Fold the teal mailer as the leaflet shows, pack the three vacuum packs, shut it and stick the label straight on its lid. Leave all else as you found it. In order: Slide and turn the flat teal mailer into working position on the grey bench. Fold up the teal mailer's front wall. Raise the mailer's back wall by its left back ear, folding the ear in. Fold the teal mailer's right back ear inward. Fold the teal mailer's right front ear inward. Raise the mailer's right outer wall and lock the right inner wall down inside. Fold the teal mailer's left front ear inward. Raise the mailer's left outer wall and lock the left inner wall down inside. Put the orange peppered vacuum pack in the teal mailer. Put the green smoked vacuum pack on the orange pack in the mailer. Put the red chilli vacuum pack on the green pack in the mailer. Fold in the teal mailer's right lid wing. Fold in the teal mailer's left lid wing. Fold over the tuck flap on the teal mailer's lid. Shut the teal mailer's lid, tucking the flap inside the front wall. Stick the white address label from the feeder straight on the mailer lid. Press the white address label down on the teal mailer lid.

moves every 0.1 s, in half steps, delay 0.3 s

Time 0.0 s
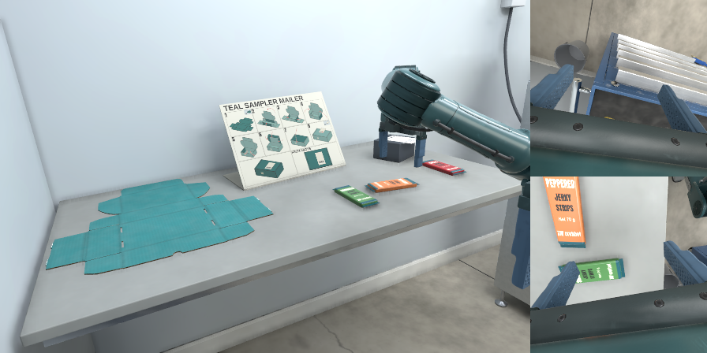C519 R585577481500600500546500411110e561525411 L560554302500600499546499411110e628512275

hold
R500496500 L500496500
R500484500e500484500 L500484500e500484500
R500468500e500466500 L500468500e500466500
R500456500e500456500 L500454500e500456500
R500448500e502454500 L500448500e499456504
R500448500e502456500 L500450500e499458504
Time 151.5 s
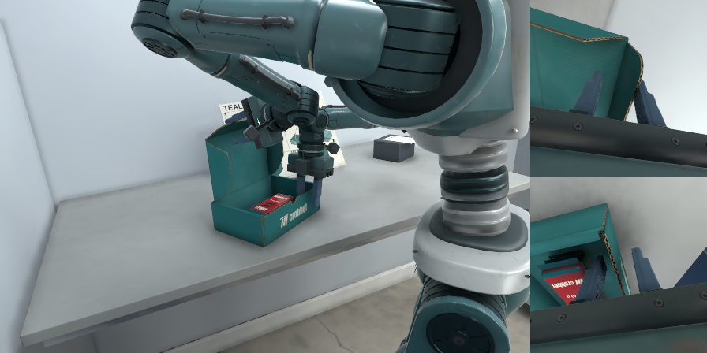C519 R520598463491599490578501437035e590548507 L475544459427530561477405519040e466489383

hold
R500462508 L501492478498498493511
R502428519503504503489 L502484457493496486500
R502434527513512507500 L492484455489494479500
R503458530520518509500 L483490467484494473500
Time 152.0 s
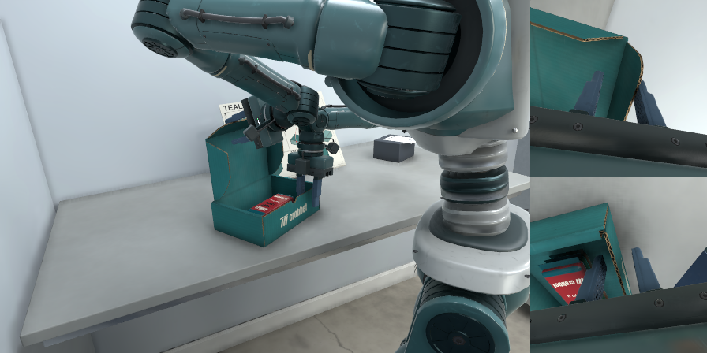C519 R520595463491599490578501437035e589547508 L475544458427532561475405520040e466488382

R502472533524522510500 L475492475483494469500
R503478538526524512500 L473494477485492470500e491474442
R503480540526522512500 L473494477485492470500
R503482540524522512500 L474494479485492470500
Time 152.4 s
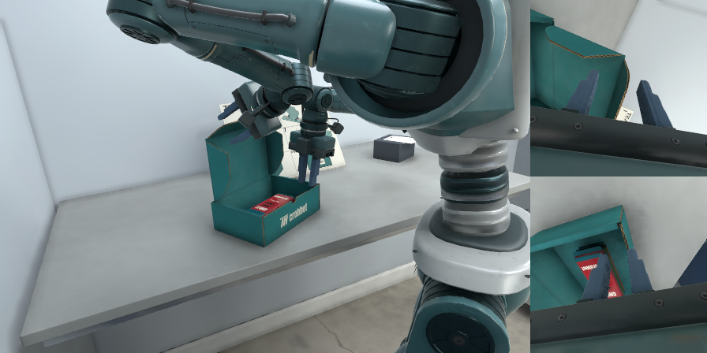C519 R520584470484599504569514429024e590543510 L472541450433551553457414528051e462483369

R503484540524522512500 L472494481485494470500
R502486542526522512500 L470494478483494469500
R502486544525520514500 L470494478483492469500
R503488546525518516500 L472494481485492470500
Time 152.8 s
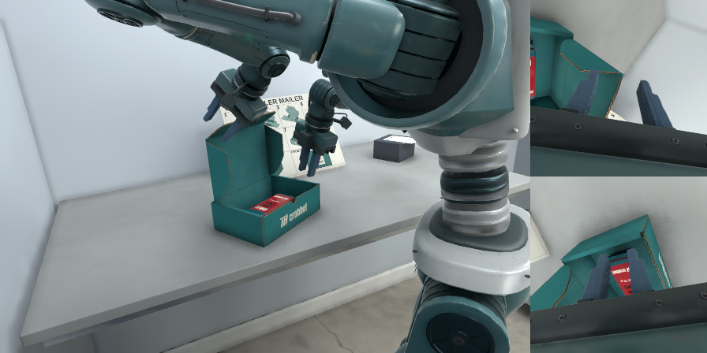C519 R521580478477594525555534423024e591542511 L466540445444571543437430534051e461480358

R505488547524518518500 L472496481485492470500
R505488547524516520500 L470494480485492470500
R505490547524514520500 L470496480485492470500
R505492547524514520500 L472496481485494470500e499502496
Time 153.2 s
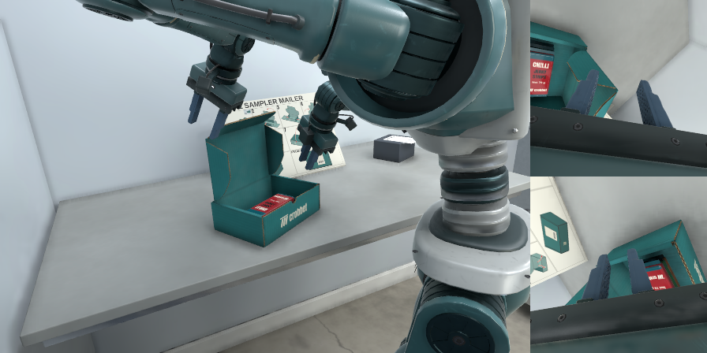C519 R522577488471584546538554425024e594541512 L459538440460587531421451537051e461479352

R505492548526516521500 L470496480482494471500
R507492549526516521500 L470494480482492471500
R507494549523512522500 L470496480485492470500
R508494551522508526500 L470496480485494470500
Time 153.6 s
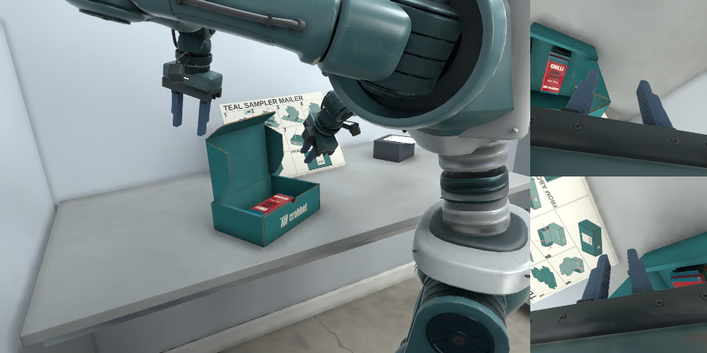C519 R523575498465569563520571433024e599541513 L453537436480596518411475537051e461480351

R510494552522504526500 L470496480485494470500
R510496552524502527500 L472494481484492471500
R510498552524502527500 L470494480482492471500
R512500550522502528500e531486501 L470496480482492471500
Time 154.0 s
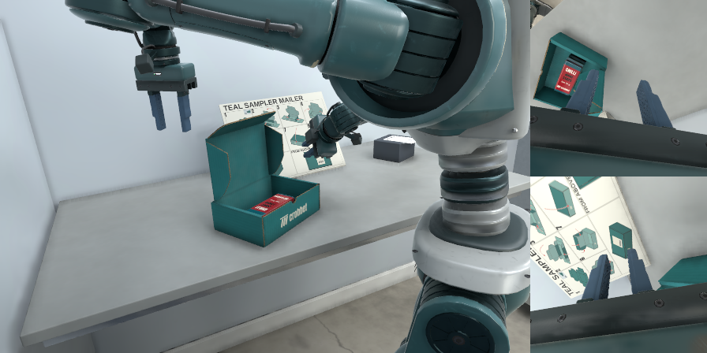C519 R524574509459550576501584445024e607539513 L446536431503600506406501534051e460483355

R512500550522502528500 L470498480485494470500
R511500548522502526500 L472496481486494472500
R507500529513502515500 L482496489490496483500
R504500509505500505500
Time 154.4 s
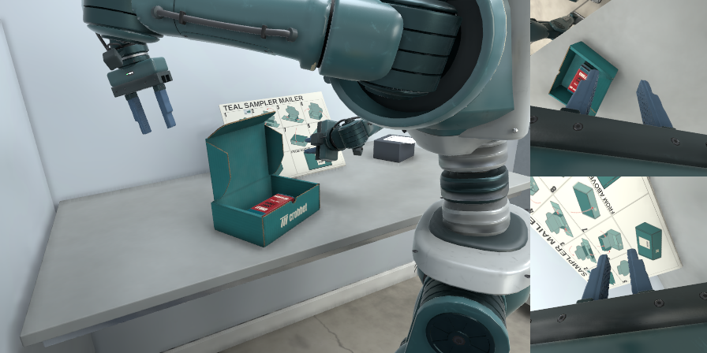C519 R527574521452527584482590461024e614536513 L440535427526596495407526527051e460486363

hold
hold
hold
hold
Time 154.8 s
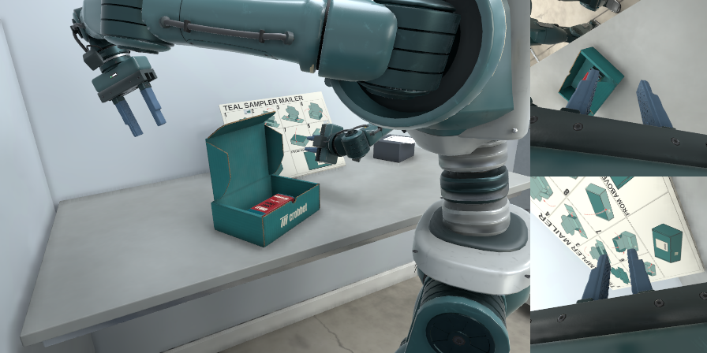C519 R528574524451518585475591467024e615536513 L438534426534594491409535524051e461488368

B500500496
B498499485
L500500500 B496497470
B493496455
B492495442
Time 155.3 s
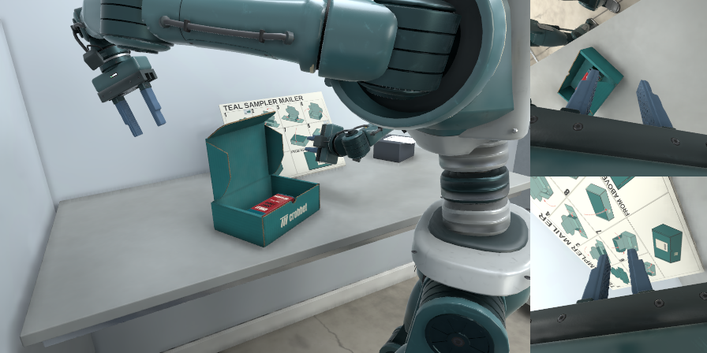C519 R529574525452518586475591467024e618536512 L438535427533594491409535525051e461488370

B491495434
B491495431
B490495431
B491495435
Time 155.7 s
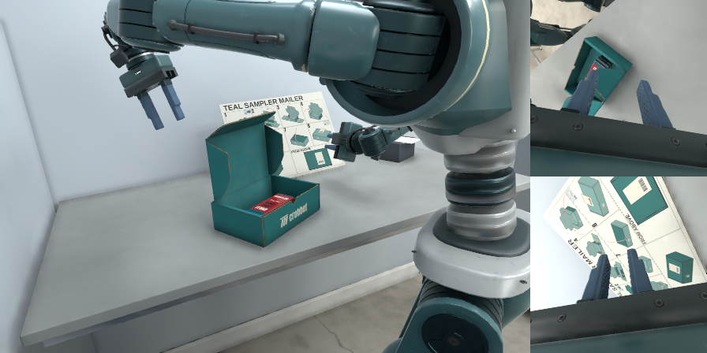C519 R552574530465518592471591471024e641536504 L448534446532594486414535538051e463488389

B492496444
B494497456
B496498470
B498499486
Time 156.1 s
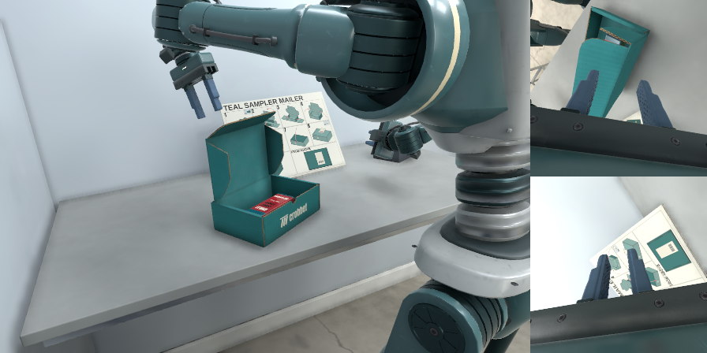C519 R586574532484518597465591477024e666536489 L467534470528594480423534554051e469488411

hold
hold
hold
hold
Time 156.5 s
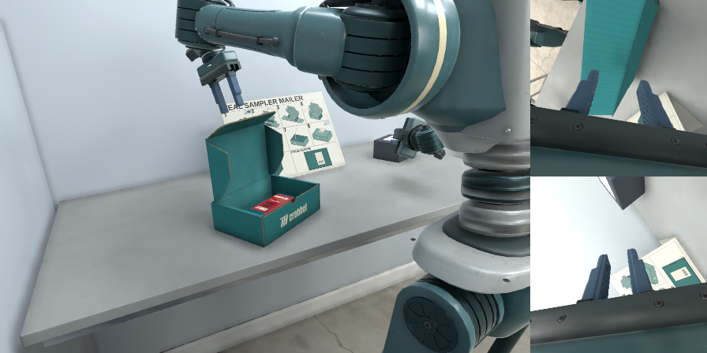C519 R598574530491518598464591480024e673536483 L475534478526594478428534560051e472488416

R516482529504486493500 L509522496
R533464557507472487500 L518546492
R545460569508466483500 L519562488
R550466566508466483500 L517568488500500500497
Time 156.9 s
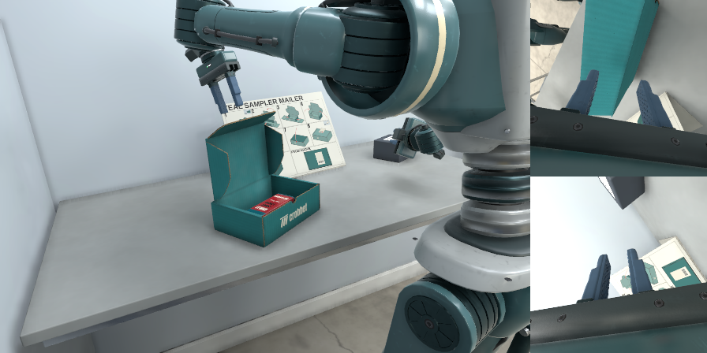C519 R597573531490518598464591479024e675534483 L475535478526594478427534560051e471489416

R557474563508466483500 L521556482500500500497
R564484557508466483500 L524540477502500500494e482508479
R571496546508466483500 L527534476503500503500
R577508537508468483500 L527532476506500508493
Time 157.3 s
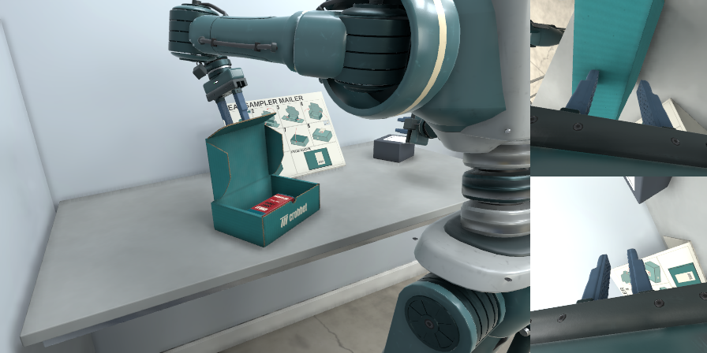C519 R608566545469515594481596479024e688515477 L479548476526594478427534560048e468494412

R579518531508468483500 L525530475511500515500
R576526527506466483500 L524530477515500522492
R568538527506468485500 L524532479521500526500
R553546529505474487500 L522536479522500528500
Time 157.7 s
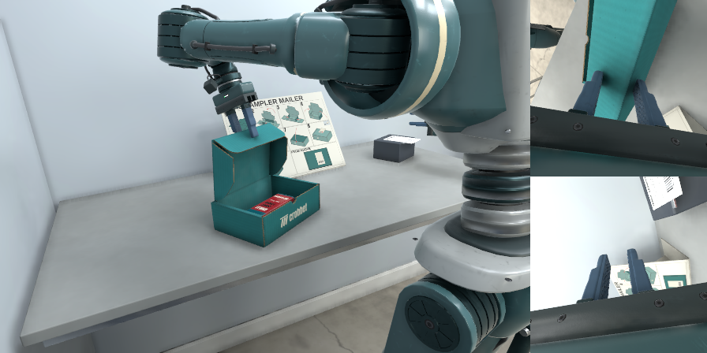C519 R624566555449514585498598482024e694506472 L485554471523596482426529561038e464494406

R526534519502484492500 L520540478522500528504
R506514508 L517540480522500526500e494492482
L509530488515500516500
L501514496505500505504
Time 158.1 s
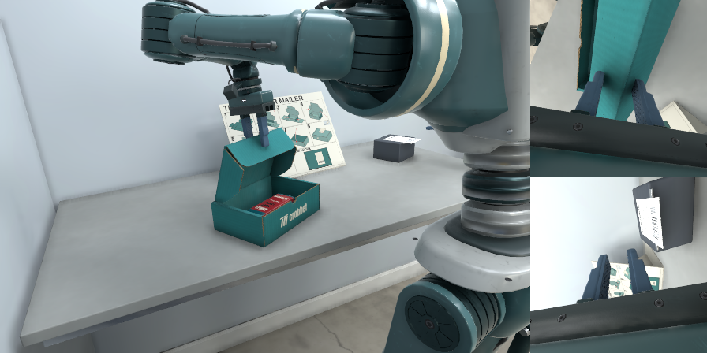C519 R638574561434517573511599488024e692509473 L491558466503600497423504564037e460492398

L498504501500500502500
hold
hold
hold
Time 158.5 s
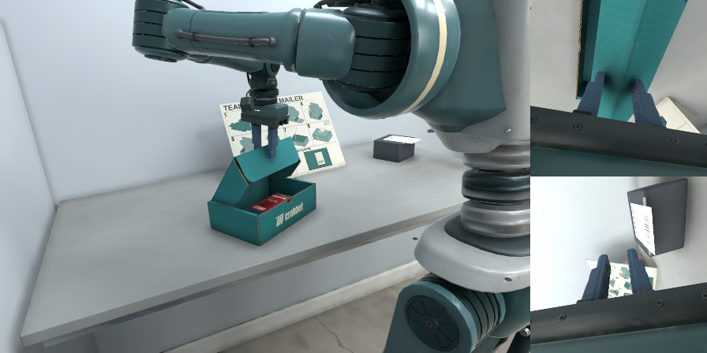C519 R638575561433517572512599487024e692510473 L493562464494600506423491563035e460491397

L502510499504500507510
L506516493511500515504
L508518492514502518500
L508518492514502518500
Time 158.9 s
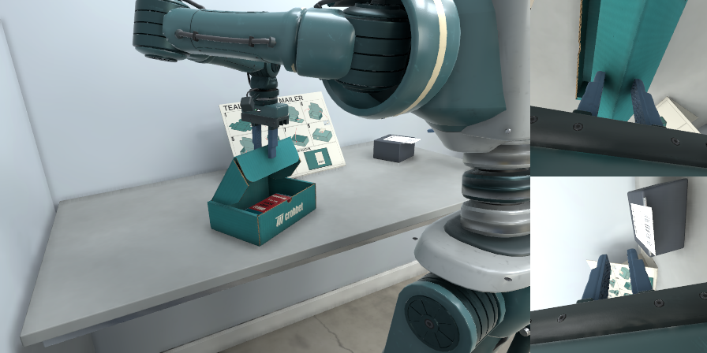C519 R638574561433517572512599487024e692509473 L494563463491599507423489563039e460491397

L509528488517500523500
L512536486521500526504
L512540486521500526500
L511536488519500523500
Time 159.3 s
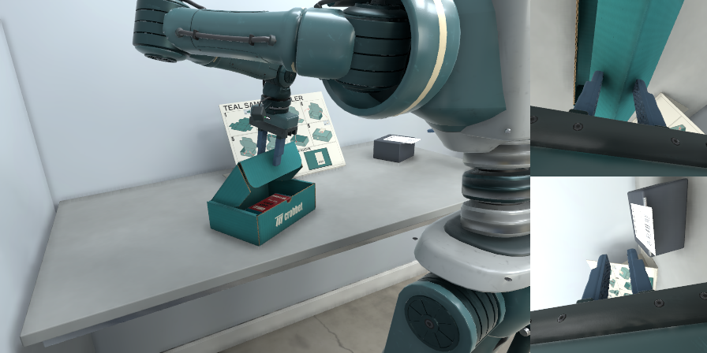C519 R638574561433517572512599487024e692509473 L496567461477595519427470561040e460491398

L505522495513500513500
L502508499
hold
hold
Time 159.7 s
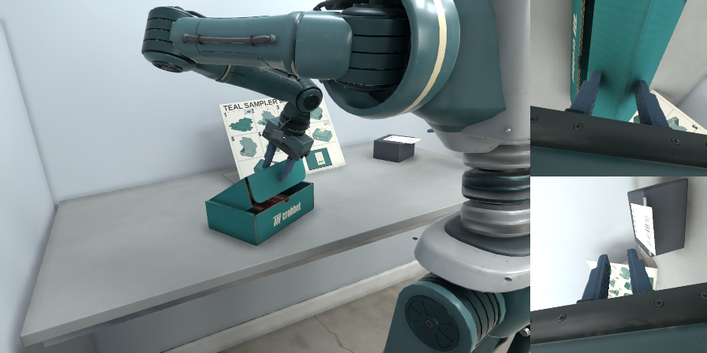C519 R638574561433517572512599487024e692509473 L498574459463587532433451556045e462496403

hold
hold
L498504501506500508492e507500512
L498506501511500515500
L498506501514500518500
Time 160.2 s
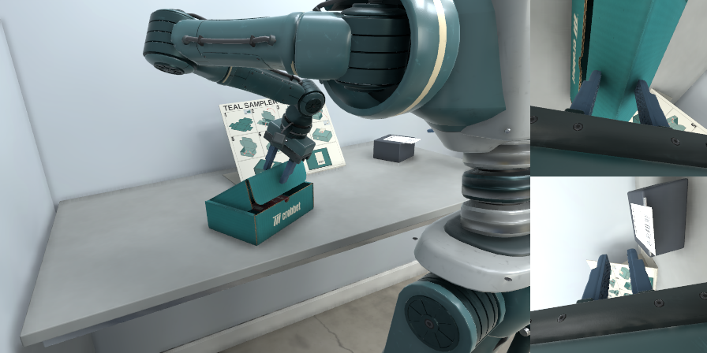C519 R638574561433517572512599487024e692509473 L499574459463587532433451556045e462496403

L498506501515500516500
L500504502508500510500
hold
hold
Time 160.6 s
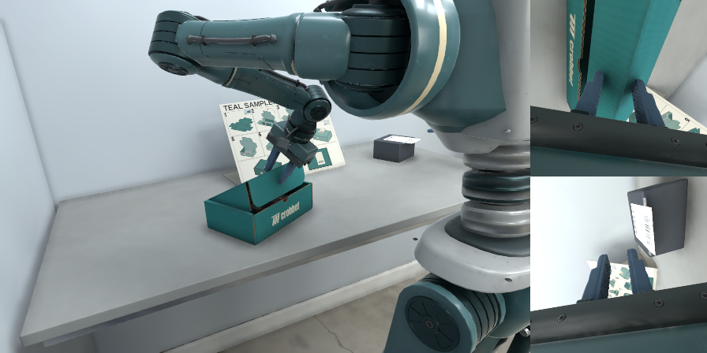C519 R638574561433517572512599487024e692510473 L498574459454580539439440551038e464498407

R500500500
hold
L500500500
hold
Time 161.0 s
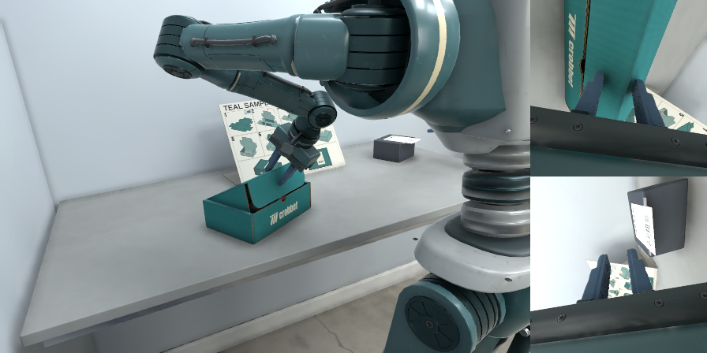C519 R638574561433517572512599487024e692510473 L498575459452578540440437550038e465498408

hold
hold
L498502500
hold
